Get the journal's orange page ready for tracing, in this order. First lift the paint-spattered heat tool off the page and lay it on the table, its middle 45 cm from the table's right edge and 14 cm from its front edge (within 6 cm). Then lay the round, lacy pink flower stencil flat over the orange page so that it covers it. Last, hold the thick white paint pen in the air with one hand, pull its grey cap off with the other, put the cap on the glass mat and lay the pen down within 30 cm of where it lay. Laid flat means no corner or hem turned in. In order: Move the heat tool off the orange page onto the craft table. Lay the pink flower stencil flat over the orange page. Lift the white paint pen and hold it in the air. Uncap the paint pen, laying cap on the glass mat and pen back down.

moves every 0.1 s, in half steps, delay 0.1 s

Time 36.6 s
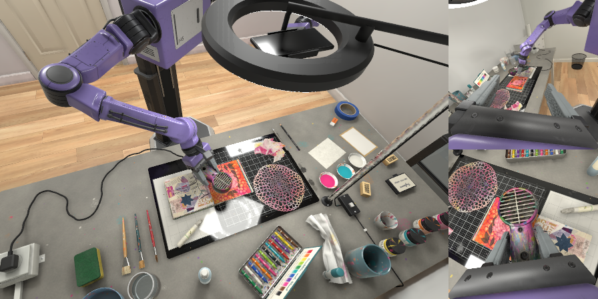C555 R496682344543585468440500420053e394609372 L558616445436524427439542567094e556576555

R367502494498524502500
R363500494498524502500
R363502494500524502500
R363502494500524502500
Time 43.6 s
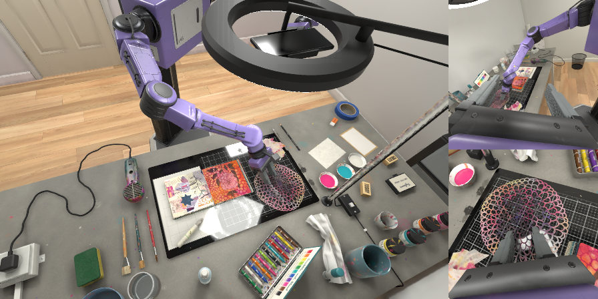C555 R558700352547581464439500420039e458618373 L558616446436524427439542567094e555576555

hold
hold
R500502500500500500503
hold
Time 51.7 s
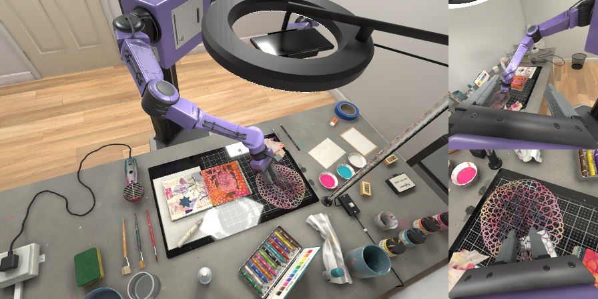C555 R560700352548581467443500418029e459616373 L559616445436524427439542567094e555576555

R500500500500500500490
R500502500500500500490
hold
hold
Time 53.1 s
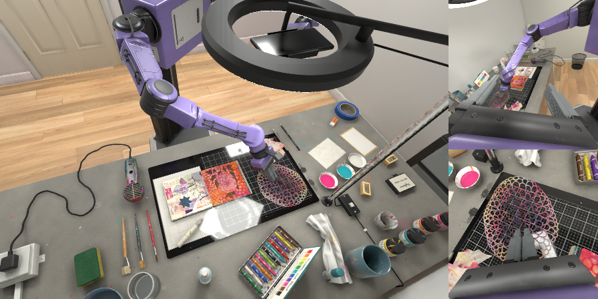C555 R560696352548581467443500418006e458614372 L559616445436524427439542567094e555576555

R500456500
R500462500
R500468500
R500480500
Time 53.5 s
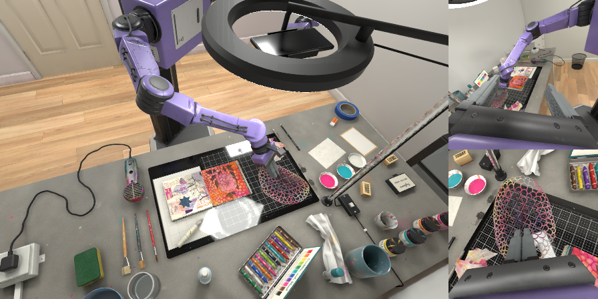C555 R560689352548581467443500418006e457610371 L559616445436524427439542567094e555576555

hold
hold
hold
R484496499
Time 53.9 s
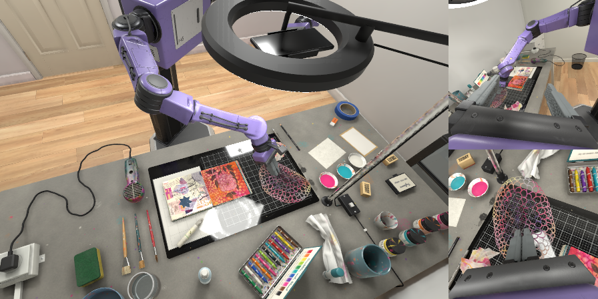C555 R560686352548581467443500418006e456609371 L559616445436524427439542567094e555576555

R464492500
R437488502500502500500e441494476
R420486503
R408488503500502500500
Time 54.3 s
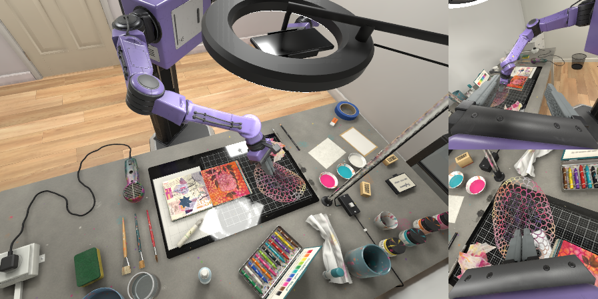C555 R553685352548581466442500418006e451608369 L559616445436524427439542567094e555576555

R402490502500502500500
R398496502
R396500503502504500500
R394500503
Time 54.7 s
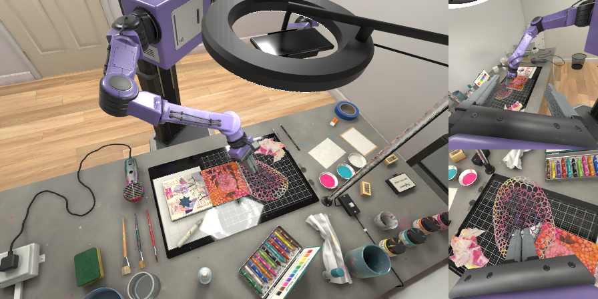C555 R538683352548581466442500419006e435606365 L559616445436524427439542567094e555576556

R394500503
R394500503500502502500
R396504501
R406522503500502502500
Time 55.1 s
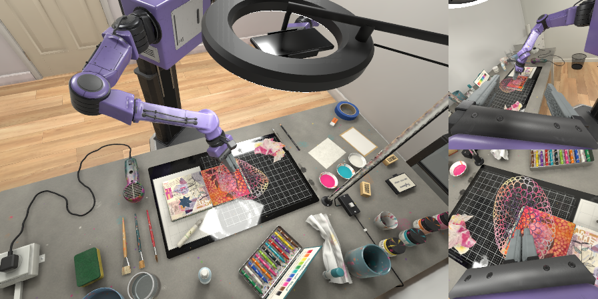C555 R517683353547581465440500420006e416606365 L559616445436524427439542567094e555576556

R421540501500502500500
R449554502
R475560502
R496550501
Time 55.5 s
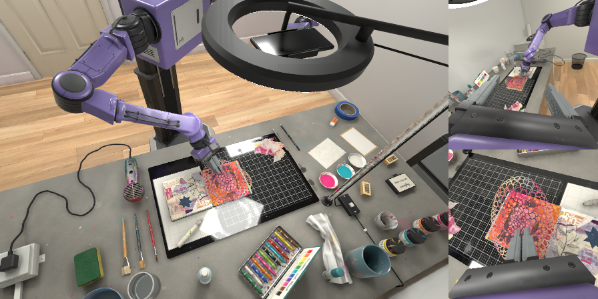C555 R504690354547581465439500420006e404608368 L558616445436524427439542567094e555576556

R500540500
R500528500
R498522500500500500516
R500514500
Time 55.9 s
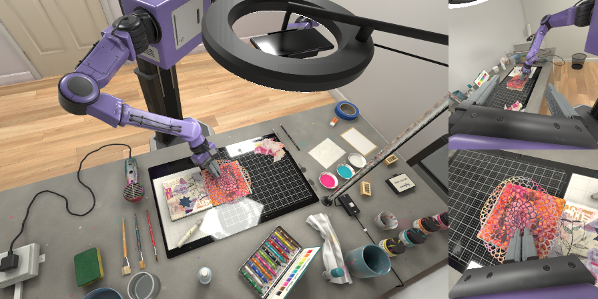C555 R504697354547581464439500420006e406609367 L559616445436524427439542567094e555576556

R498514500
hold
R498514500502502502515
hold
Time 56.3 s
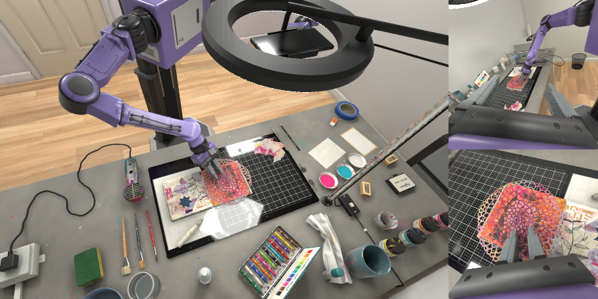C555 R504697354548580464440500420022e407609367 L558616446436524427439542567094e555576556

R498514498502502502516
hold
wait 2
R498496498
R497476495
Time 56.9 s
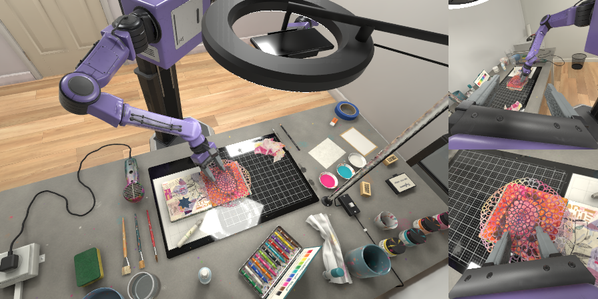C555 R504697354547580464439500421052e407609367 L558616446436524427439542567094e555576556

R496446489502502500500
R495424483502508500497
R487436469500520500500
R483462457500534500500
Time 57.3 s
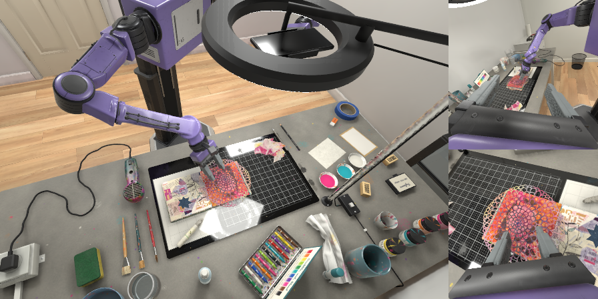C555 R504690352546581464438500422049e403608368 L559616445436524427439542567094e555576556

R477490444500542500500
R476498437500546500500
R474502437500546500500
R474500437500546500500
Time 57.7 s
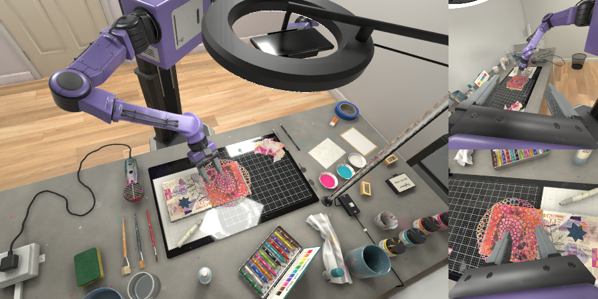C555 R500685344537581455422501438049e402608369 L559616445436524427439542567094e555576556

R474500439500546500500
R474500439500546502497
R472502437500546502500
R474502439500546500500
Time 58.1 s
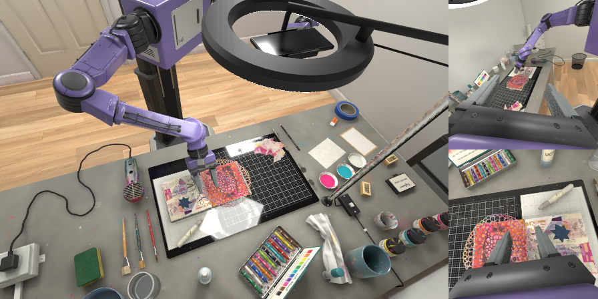C555 R495685333523581446407501462046e406607367 L559616445436524427439542567094e555576556

R472502439500546500500
R473500441500544500500
R471500441500544500500
R473500441500546500497
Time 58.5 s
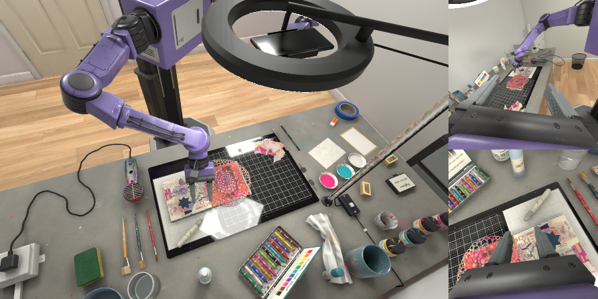C555 R490686322507582443401501489046e411606366 L559616445436524427439542567094e555576556

R473502441500546500500
R473502443500546500500e539506494 Le502500500
R471502443502546500500e539508496
R471500445502546500500
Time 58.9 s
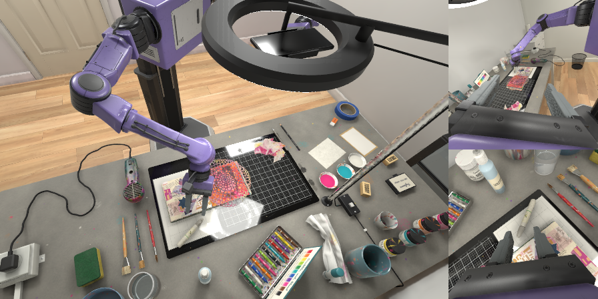C555 R485686311491582443401501517043e417606365 L559616445436524427439542567094e555576556

R473500443500544500500
R475500445500544500497
R475500445500542502500
R476500451500540502500
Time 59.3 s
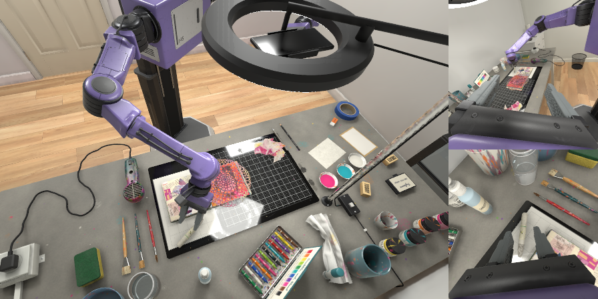C555 R480686301476582449410501544042e425607364 L559616445436524427439542567094e556576556

R482500463500532500500
R488500474498524500500
R492500487
hold
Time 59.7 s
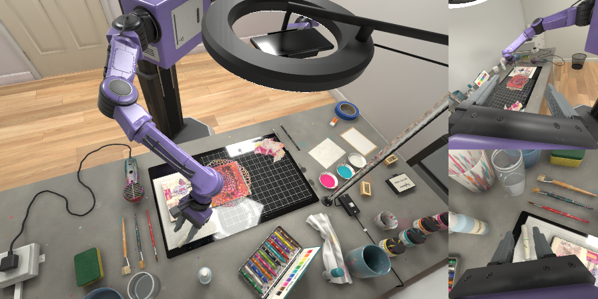C555 R476686294465582455422500562040e434609365 L559616445436524427439542567094e556576556

R498500500500500500500
R500498500
hold
R500502500500500500497
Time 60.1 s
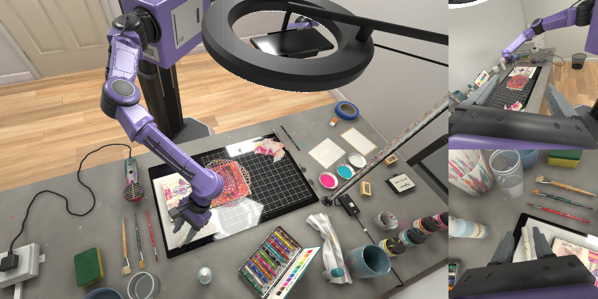C555 R476686293464582456423500564040e435610365 L559616445436524427439542567094e556576556

R500512498
R498526498500500500497
R496540497500498500500
R494550499
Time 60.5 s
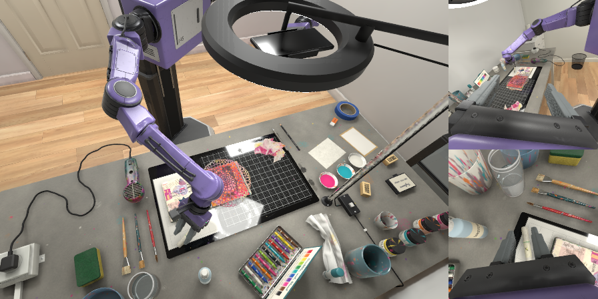C555 R476689293464582456423500564034e435610365 L559616445436524427439542567094e556576556

R496546499
R498540502
R500534502
R500528500
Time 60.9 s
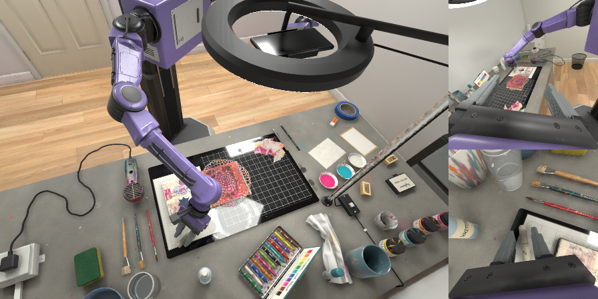C555 R475696292464582456422500563034e438614366 L559616445436524427439542567094e556576556

R500518500
R500508500
hold
R498500500500500500466
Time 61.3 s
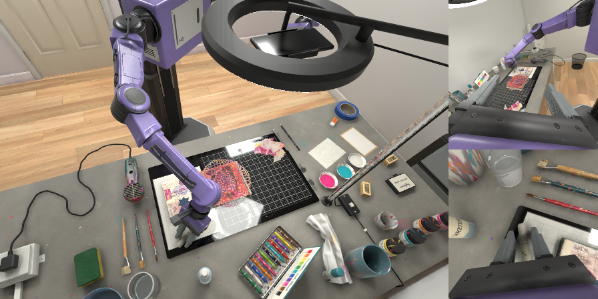C555 R475700292464582455422500563034e439617367 L559616445436524427439542567094e556576556

hold
hold
hold
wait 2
R500482500 L497506495503496505500
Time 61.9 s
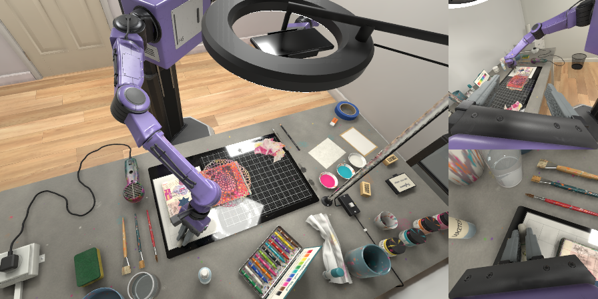C555 R475700292464582455422500563016e439617367 L559616445436524427439542567094e556576556

R502462502 L494512489505492509494
R507432507500498498500 L489522478510484516500
R516416517501496496500 L487528469513480520492
R531426533500486490500 L484534463516474527500
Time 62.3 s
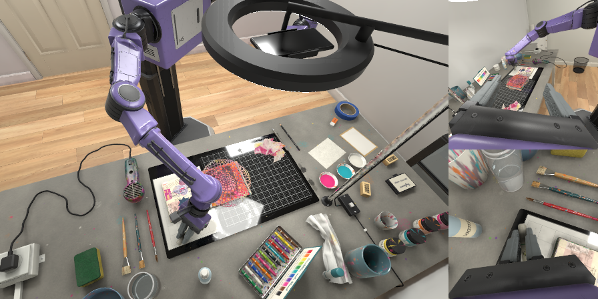C555 R476693293465582455422501562016e437613366 L558619443439523424432535565084e556576555

R548450552501474484500 L482538461518472529496
R562476567502464478500 L482540461519470530500
R571486574502462476500 L482540461519472530495
R574490579502462476500 L484540461519472530500
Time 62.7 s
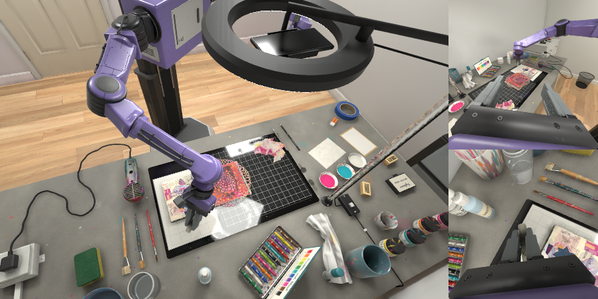C555 R484684302481585451413509549016e427607364 L554625436449522417418515555075e556577553

R576492581502462476500 L484542461518472529496
R576492581502462476500 L484542461518470529500
R574490581502462474500 L484542461518470527496
R574490581502462474500 L482542461520470528500
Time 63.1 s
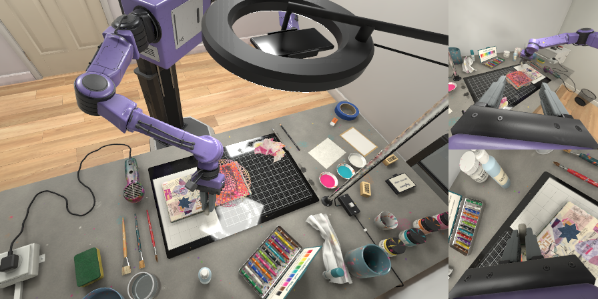C555 R496683315502586450407520531016e420606365 L552632429458523412410496543071e558579550

R574490583502460474500 L482542461519472530495
R574490583502460476500e487512504 L482542461518472529500
R575488585502462476500 L484542463518472529496
R573488585502462476500 L484542463518470529500
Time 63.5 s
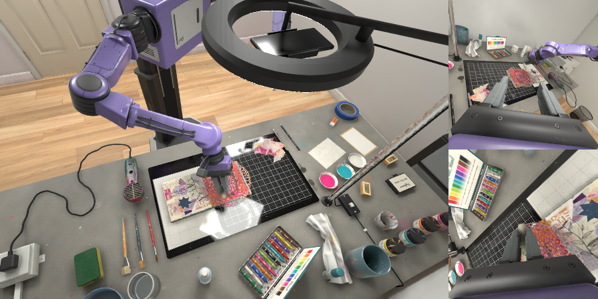C555 R511680331529584455407536506016e416607365 L548640421470528409406473522058e559583545

R573488585500462474500 L484542463519470530495
R571488585500462474500 L480544462519472530500
R573488585502462474500 L480544464519474530496
R573488587502462476500 L483544465518472529500
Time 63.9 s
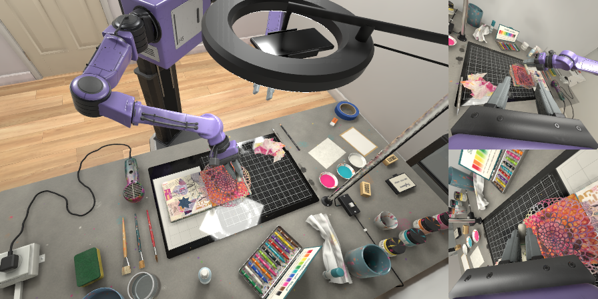C555 R524678346551578464414550485016e417608365 L545648414481535408411455502049e562594542

R573486587502460476500 L487542466518470529495
R571486589500460476500 L489542466518470529500
R569486586502462474500 L487542466518470529496
R565486584502464476500 L484544463518470529500
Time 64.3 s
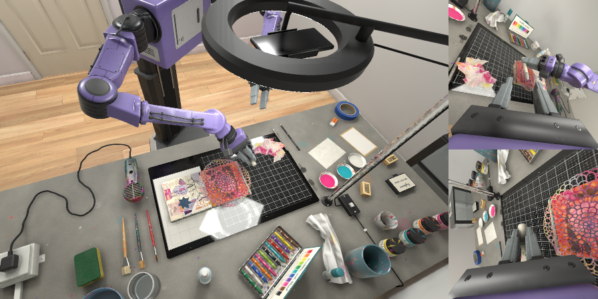C555 R537676361569569479428561466016e420609365 L542655408489542410422441481040e561618540

R558488576502466478500 L481544465518470527496
R547488560501472482500 L481542467518472527500
R533492544500480486500 L483538469516474525500
R518496525 L486530475513480520500
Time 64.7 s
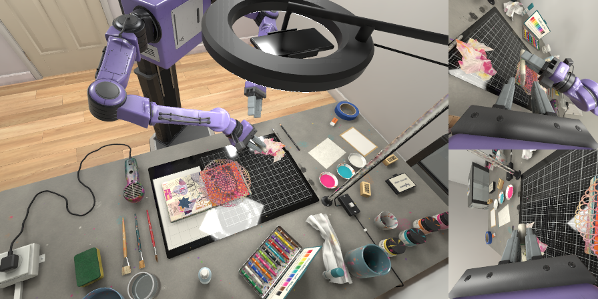C555 R547674374580560494444570455016e426611365 L539663402497551414438432462036e558627532

L489520482510486514500
L495510491505492507500
L498504498
hold
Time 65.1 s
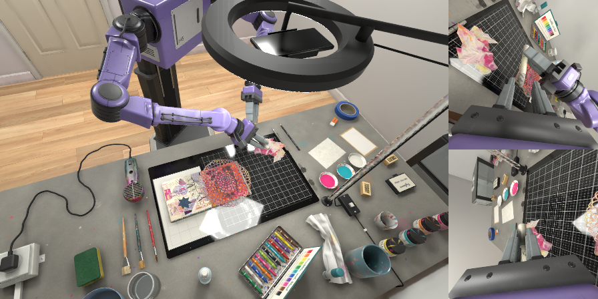C555 R549674376582558496448571453016e427612365 L537667399500556417447429453036e556630526

L500500500500500500500
L500500500
L500500498
L500508490
L502516478
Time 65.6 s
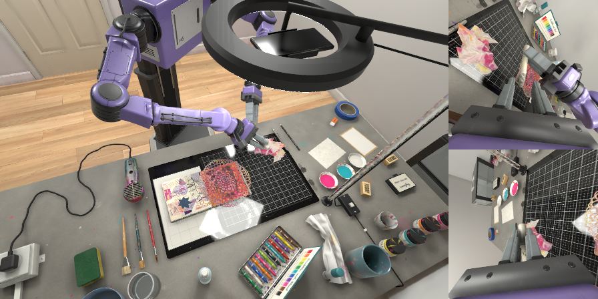C555 R549674376581558496447571453016e427612365 L537667399500556417447429453036e556630526

L501524468
L502526462
L500524464
L501522468
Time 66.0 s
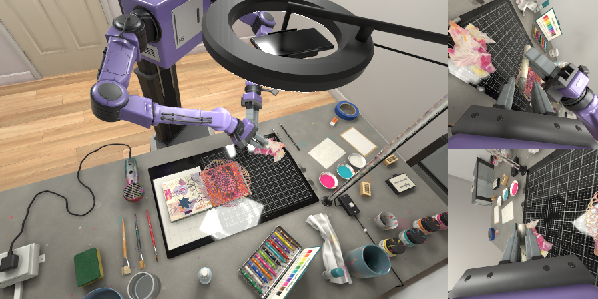C555 R549674376581558496447571453016e427612365 L537670394500556417447429453036e554632522

L501514480
hold
hold
L500500502500500500465
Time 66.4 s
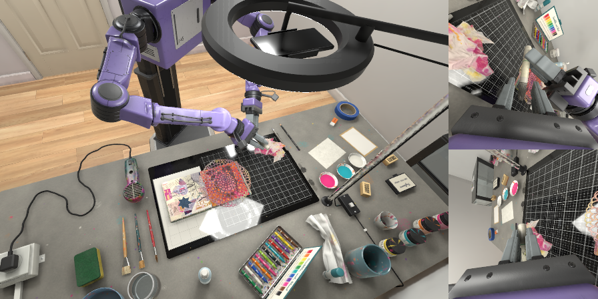C555 R549674376581558496447571453016e427612365 L538673389500556417447429453036e552633517

hold
hold
hold
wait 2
R505498495 L493500505
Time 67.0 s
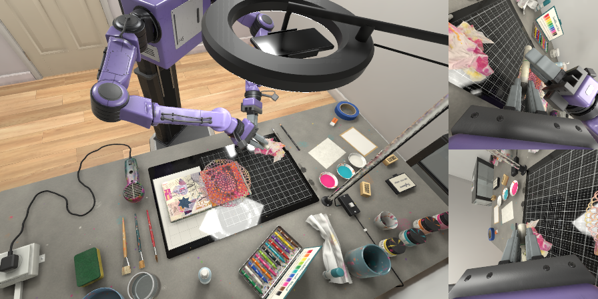C555 R549674376581558496447571453016e427612365 L538674390500556417447429453014e552633517

R510498487 L488498512
R515498480 L483498517
R519500481 L485498520
R519498485 L485500518
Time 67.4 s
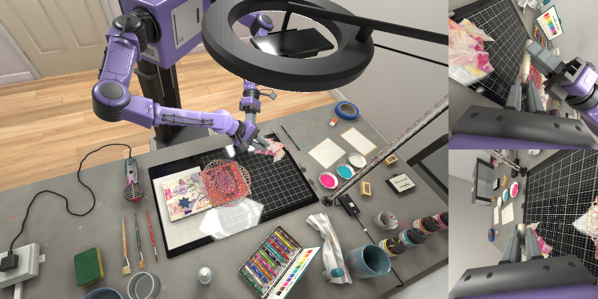C555 R551673374581558496447571453016e428612365 L536673392500556417447429453014e552633519

R515500484 L485500516
L490500513
R503500494
L498500502
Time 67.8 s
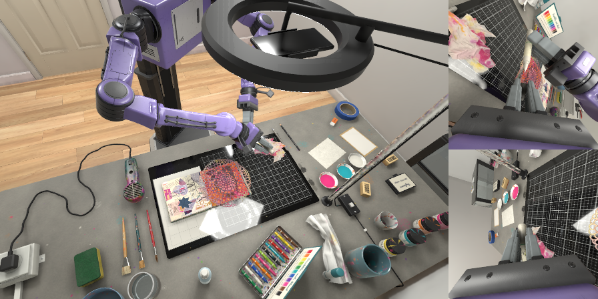C555 R553674371581558496447571453016e431611365 L533673394500556417447429453014e553634521

R502498500
hold
hold
hold
R490502488499504504500 L500506498503502496500
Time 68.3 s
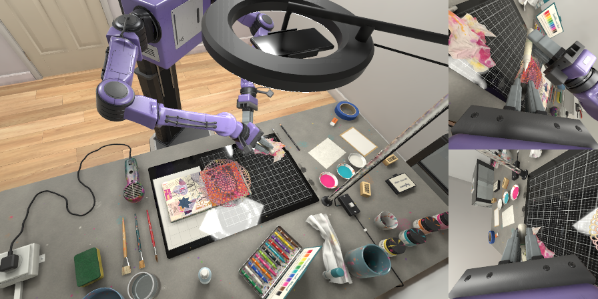C555 R553673371581558496447571453016e431611365 L533673394500556417447429453014e553634521

R476506474501512508500 L503512496508502489500e498496488
R457510452500522514500 L503522494515504480500
R442512436499530518500 L504528490521506473500
R430514422498536522500 L506532489523508469500
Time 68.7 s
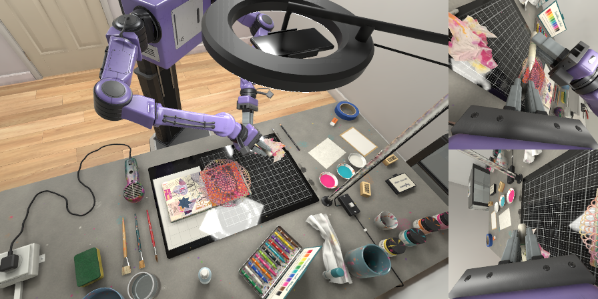C555 R551674368580560493443569455016e429610365 L534675394501558418444433452014e553633519

R425514415500538524500 L506536489526508466500
R423516414500540526500 L508536491528508466500
R423514414500540526500 L508536489528508464500
R420516416499540528500 L508534489528508464500
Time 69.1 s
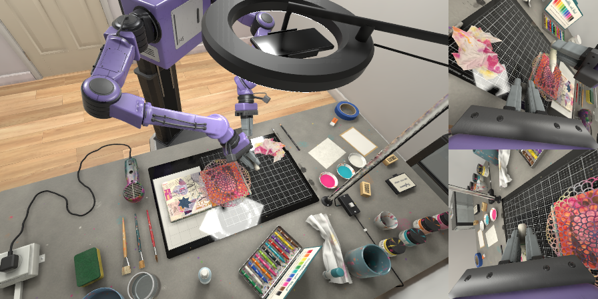C555 R539677355568570477427561469016e422608365 L534681392509568427431452446014e551628510

R420514416500540526500 L508534489528510464500
R420514416498540526500 L508534491526508466500
R420514416498540526500 L509534493526508468500
R420514418498540526500 L507530495521506471500
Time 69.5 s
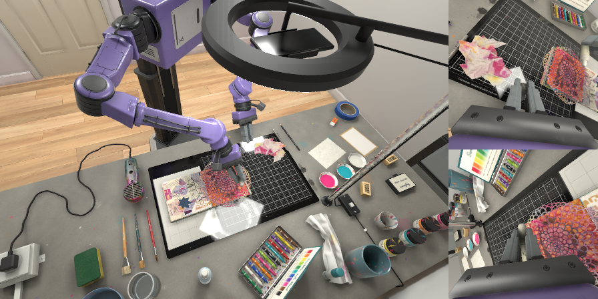C555 R523679338546580461412546491016e419606365 L536688390523577440419481444014e546622500

R420512416500540526500e504500501 L505526497518506479500
R418512418500540526500e506502501 L503528496510504487500
R418512418498540526500 L501534496
R418512420497540528500 L500538498500500498500
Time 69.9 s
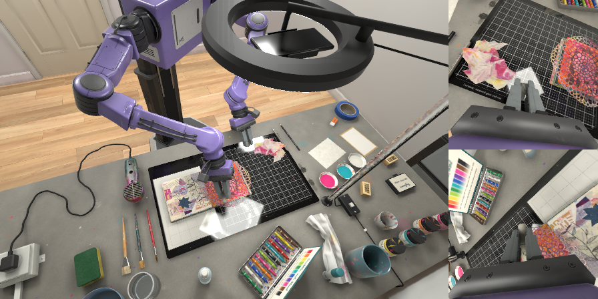C555 R510682325526585454407534511016e419606365 L537693389532579447416498446014e541621493

R420512420498540526500 L500536500500500500516
R420510422498540526500 L500522500
R420510422498540526500 L500512500500500500500
R420508422498540526500
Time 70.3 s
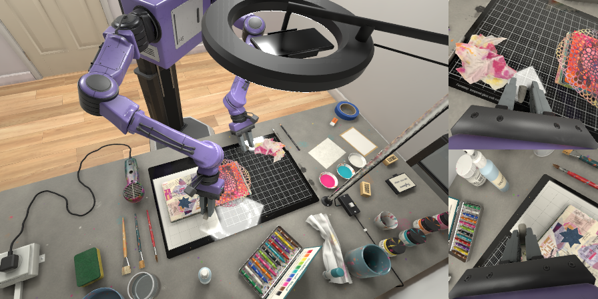C555 R494684309497587450408517536016e423606365 L537699388533579448415500447030e539624492

R421512424500540526500
R430526434498534522500
R444546448499528518500
R466558470498516512500
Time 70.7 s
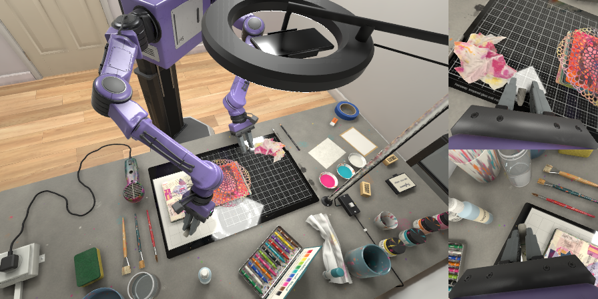C555 R480687296472584454418504557016e431607365 L537700388533579448416500446030e538625492

R486560488
R498552498
R500540502500500500517
R500524502
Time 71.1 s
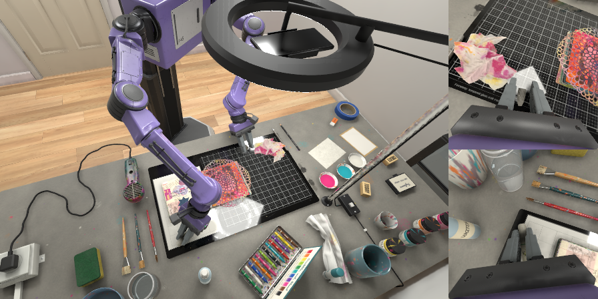C555 R475697292464582456422500563016e439614366 L537700388533579448416500446030e538625492

hold
hold
R502500500
hold
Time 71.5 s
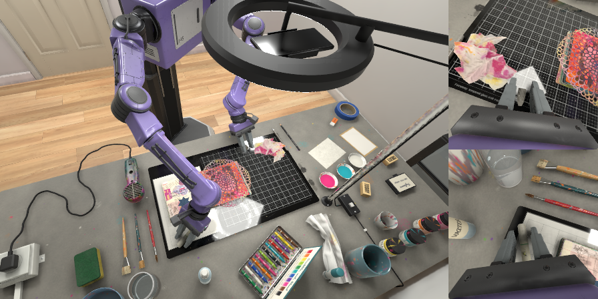C555 R475700292464582456422500563033e440616367 L537700388533579448416500446030e538625492

hold
hold
R500484500 L500482500
R500464502 L498462502
R505432507 L494434509
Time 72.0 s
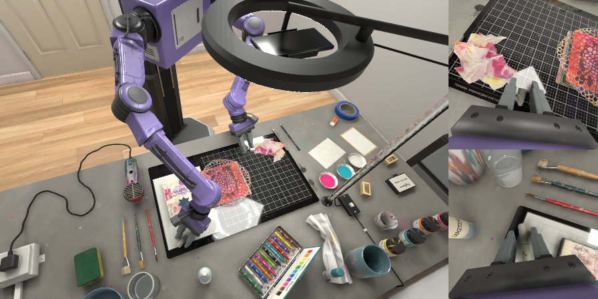C555 R475700292464582456422500563033e440615367 L537700388533579448416500446030e538624492

R512412516 L487416520
R523402530 L478408535
R530410539 L473412544
R529428535 L475432542
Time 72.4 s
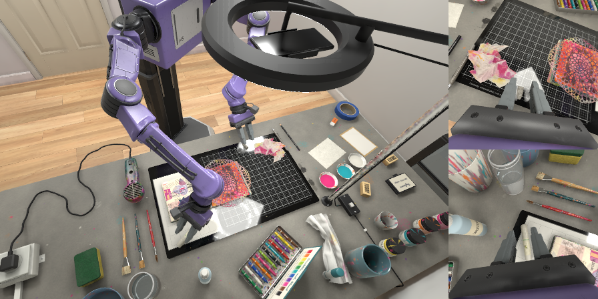C555 R477686295464582456422500563033e435608365 L535686391533579448416500447030e544616495

R522450526 L481452531
R510474514 L489476518
L495490507
hold
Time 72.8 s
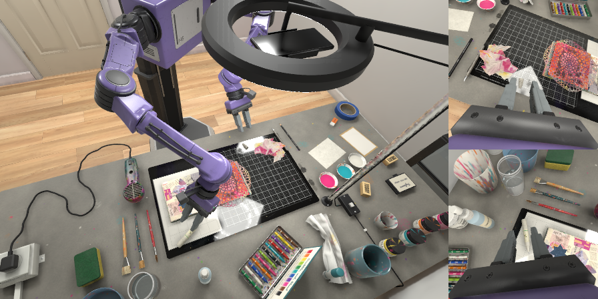C555 R481676300464582456422500563033e434602365 L531676397533579448415500447030e548609499

hold
hold
hold
hold
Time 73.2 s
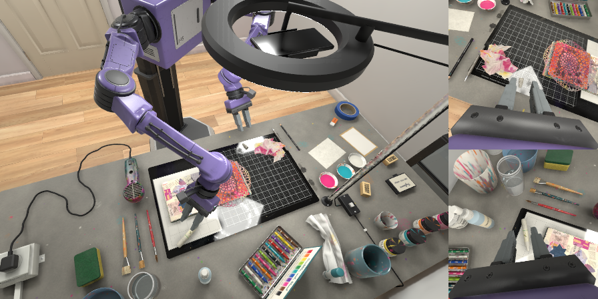C555 R481676300464582456422500563033e434602365 L531676397533579448416500446030e548608499

hold
hold
hold
hold
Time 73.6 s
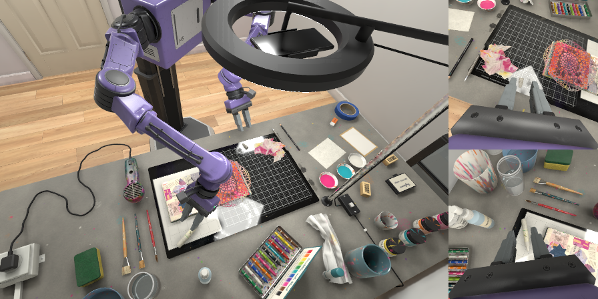C555 R481676300464582456422500563033e434602365 L531676397533579448416500446030e548609499

done
